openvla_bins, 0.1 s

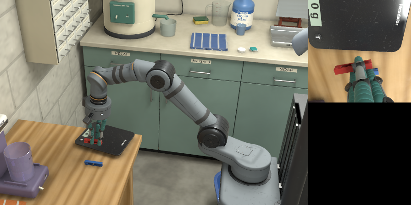R -235 155 1671, -12 82 56, 92 -12 37, 19. Camera 1138, 1 -83 -55

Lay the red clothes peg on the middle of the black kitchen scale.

138 121 141 128 128 128 1
